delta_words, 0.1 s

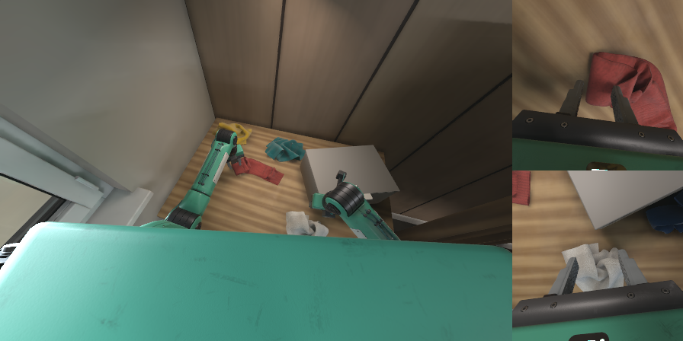R 247 631 229, 5 97 25, 98 0 -19, 60. L -112 746 499, 6 100 3, 92 -7 38, 42. Base. Head 3 58. Camera 1591, 0 85 53, 100 0 0

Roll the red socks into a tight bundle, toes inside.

R right 0 L left 2 down 14 tipaway 0 B500500500 E499500
